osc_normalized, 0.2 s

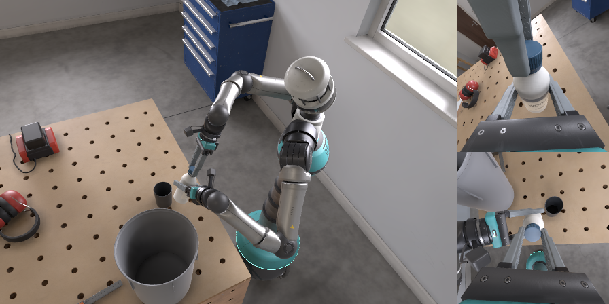R 351 270 1141, 22 39 -89, 59 -79 -19, 35. L 382 286 1061, 71 -48 -52, -70 -56 -44, 54. Camera 85 963 2094, 14 -64 -75, -95 -30 8

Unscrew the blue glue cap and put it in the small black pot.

[0.001, -0.003, 0.005, -0.145, -0.232, 0.542, 0.99, 0.000, 0.000, 0.000, 0.000, 0.000, 0.000, -0.12]
